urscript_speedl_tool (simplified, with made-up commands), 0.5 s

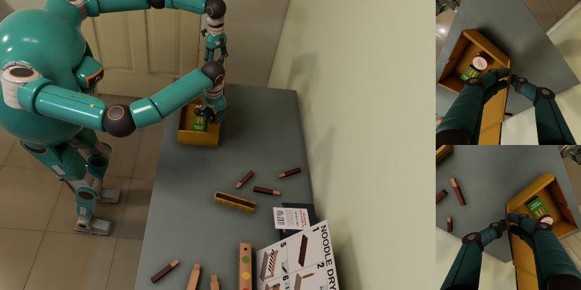R 77 917 856, 11 99 13, -77 0 64, 0, tips 0 -8 145, 12 6 146, -12 8 146. L 84 918 1150, 10 99 -13, 79 0 61, 0, tips 0 8 145, 12 -5 146, -12 -8 146. Base. Camera 1956, 8 77 63, 100 -10 0

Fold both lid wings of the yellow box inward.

right: speedl(in_tool([0.002, 0.049, 0.005, 0.23, -0.10, 0.90]), a=5)
right: rq_move(255)
right: set_thumb([0.000, 0.000, 0.000])
right: set_index([0.000, 0.000, 0.000])
right: set_middle([0.000, 0.000, 0.000])
left: speedl(in_tool([0.000, -0.049, 0.006, -0.23, -0.10, -0.90]), a=5)
left: rq_move(255)
left: set_thumb([0.000, 0.000, 0.000])
left: set_index([0.000, 0.000, 0.000])
left: set_middle([0.000, 0.000, 0.000])
set_base([0.000, 0.000, 0.000])
